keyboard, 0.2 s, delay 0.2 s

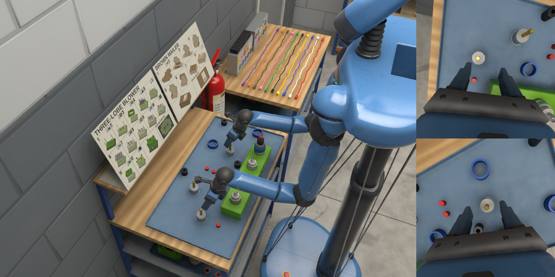R 94 1449 1400, -27 94 21, 62 0 78, 62. L -22 1426 1014, -31 94 14, 40 0 92, 62. Base. Camera 1557, -1 71 70, 100 2 0

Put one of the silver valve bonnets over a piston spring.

L> a6 f8 s2
